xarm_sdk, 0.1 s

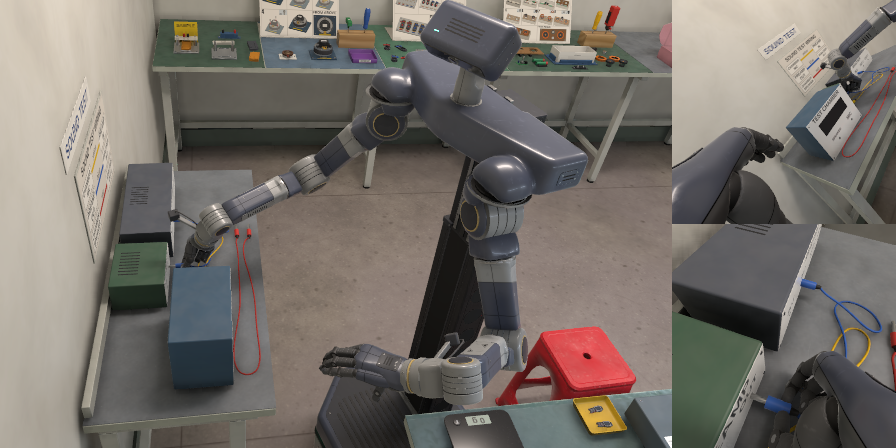R 598 -345 27, 48 16 -86, -29 -90 -33, 2, tips 18 34 106, 19 57 108, 7 45 63, -10 43 56, -22 42 51. L 421 311 256, 27 -34 -90, -56 71 -44, 96, tips 15 12 123, 21 -106 124, 4 -106 125, -13 -107 122, -28 -104 102. Base. Camera 839 897 1198, -39 -68 -62, -89 44 9
right.set_servo_cartesian([597.6, -345.2, 26.6, -158.9, -22.8, -26.5])
right.set_gripper_position(18)
right.move_thumb(17.8, 34.2, 105.9)
right.move_index(18.8, 57.1, 107.9)
right.move_middle(6.5, 45.4, 62.9)
right.move_ring(-10.2, 43.4, 56.1)
right.move_little(-22.1, 42.2, 51.0)
left.set_servo_cartesian([420.5, 311.1, 255.9, -154.1, 0.0, -141.7])
left.set_gripper_position(850)
left.move_thumb(15.0, 12.0, 123.1)
left.move_index(21.1, -105.6, 124.2)
left.move_middle(4.0, -106.2, 125.3)
left.move_ring(-12.6, -106.9, 121.5)
left.move_little(-28.2, -104.4, 102.2)
base.move(0.0, 0.0, 0.0)

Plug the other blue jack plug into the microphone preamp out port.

right.set_servo_cartesian([604.5, -346.6, 27.1, -158.8, -23.1, -26.5])
right.set_gripper_position(0)
right.move_thumb(20.8, 47.2, 99.9)
right.move_index(20.8, 45.1, 100.9)
right.move_middle(6.6, 45.4, 62.8)
right.move_ring(-10.3, 43.5, 55.7)
right.move_little(-21.8, 42.2, 51.2)
left.set_servo_cartesian([420.8, 310.9, 255.8, -154.1, 0.0, -141.7])
